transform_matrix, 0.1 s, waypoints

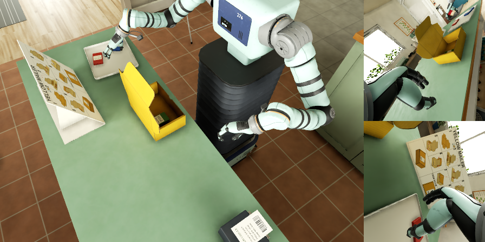R 486 -379 939, 6 -36 -93, 98 18 -1, 68, tips 13 -1 105, 18 80 105, 4 80 105. L 365 332 982, 17 -12 -98, -80 56 -21, 31, tips 13 -17 104, 18 -61 106, 3 -61 105. Base. Camera 763 625 1775, -31 -47 -83, -82 57 -1
right matrix: -0.165 0.984 0.059 0.486 0.915 0.176 -0.362 -0.379 -0.367 -0.006 -0.930 0.939; gripper: 0.068; thumb: 0.013 -0.001 0.105; index: 0.018 0.080 0.105; middle: 0.004 0.080 0.105
left matrix: -0.574 -0.801 0.170 0.365 -0.819 0.561 -0.121 0.332 0.001 -0.209 -0.978 0.982; gripper: 0.031; thumb: 0.013 -0.017 0.104; index: 0.018 -0.061 0.106; middle: 0.003 -0.061 0.105
base: 0.000 0.000 0.000

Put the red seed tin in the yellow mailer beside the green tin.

right matrix: 0.282 0.952 -0.116 0.502 0.882 -0.305 -0.360 -0.486 -0.379 -0.001 -0.926 0.903; thumb: 0.013 -0.001 0.104
left matrix: -0.576 -0.798 0.175 0.365 -0.817 0.563 -0.122 0.332 -0.001 -0.213 -0.977 0.981; index: 0.018 -0.061 0.105
